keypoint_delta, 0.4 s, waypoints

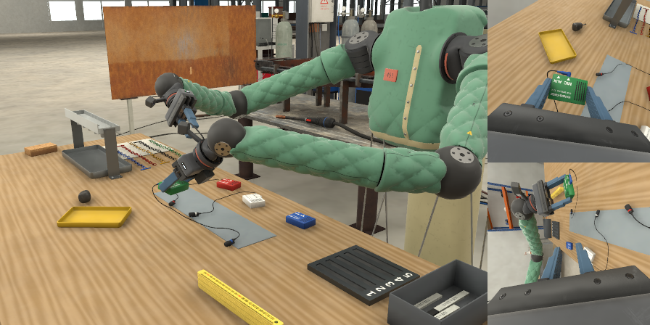R -157 311 1348, 39 49 -78, -49 83 27, 28. L -178 394 1121, -65 64 40, 57 6 82, 64. Camera 1369, -1 29 96, 100 2 0

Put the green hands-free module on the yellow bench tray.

R497499505501501500501501500 L440505542476516455524525452
